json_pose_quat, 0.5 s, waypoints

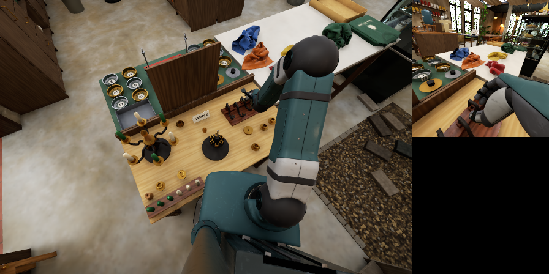R 636 65 150, 31 48 -82, 82 -58 -3, 24, tips 15 27 124, 23 66 125, 7 66 125. Base. Camera 1 184 886, 43 8 -90, 17 -98 0
{"arm": {"position": [0.636, 0.065, 0.150], "rotation": [0.150, -0.849, -0.435, -0.259], "gripper": 0.024, "thumb": [0.015, 0.027, 0.124], "index": [0.023, 0.066, 0.125], "middle": [0.007, 0.066, 0.125]}, "base": [0.000, 0.000, 0.000]}

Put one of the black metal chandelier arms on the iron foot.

{"arm": {"position": [0.636, 0.088, 0.076], "rotation": [0.212, -0.850, -0.346, -0.335], "index": [0.023, 0.067, 0.125]}}
